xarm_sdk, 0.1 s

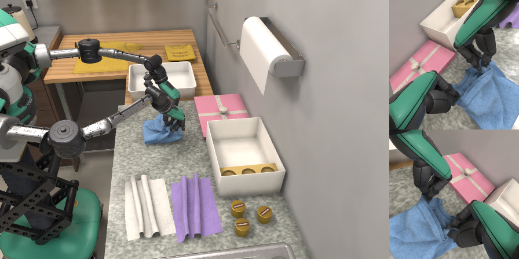R 658 -54 81, -22 9 -97, 90 39 -17, 0, tips 16 40 124, 22 49 125, 3 48 126, -12 47 122, -28 86 110. L 655 52 79, -24 -8 -97, -90 39 19, 0, tips 12 -56 119, 22 -46 124, 2 -49 127, -13 -47 122, -28 -49 109. Base. Camera 621 -1054 890, 11 76 -64, 99 -14 0
right.set_servo_cartesian([658.5, -54.0, 80.6, -170.0, -9.5, 111.8])
right.set_gripper_position(0)
right.move_thumb(15.5, 40.1, 123.9)
right.move_index(22.1, 49.5, 125.4)
right.move_middle(3.1, 47.7, 125.6)
right.move_ring(-12.3, 47.2, 121.9)
right.move_little(-28.1, 86.4, 110.1)
left.set_servo_cartesian([655.0, 52.4, 78.8, 169.0, -9.3, -111.7])
left.set_gripper_position(0)
left.move_thumb(12.5, -56.1, 119.2)
left.move_index(21.7, -46.4, 124.3)
left.move_middle(2.2, -48.6, 126.6)
left.move_ring(-12.6, -47.2, 121.8)
left.move_little(-27.7, -49.1, 109.4)
base.move(0.0, 0.0, 0.0)

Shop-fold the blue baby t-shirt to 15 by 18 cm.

right.set_servo_cartesian([665.0, -58.8, 72.8, -168.7, -8.4, 110.6])
right.move_thumb(21.4, 81.3, 98.2)
right.move_index(17.2, 22.9, 110.5)
right.move_middle(5.9, 33.6, 117.1)
right.move_ring(-12.3, 47.4, 122.0)
right.move_little(-28.0, 87.8, 109.4)
left.set_servo_cartesian([661.8, 55.2, 70.6, 168.3, -8.3, -110.7])
left.move_thumb(20.8, -84.2, 99.1)
left.move_index(17.7, -24.5, 111.2)
left.move_middle(5.9, -33.9, 118.0)
left.move_ring(-12.6, -47.7, 121.7)
base.move(-0.1, 0.0, 0.0)
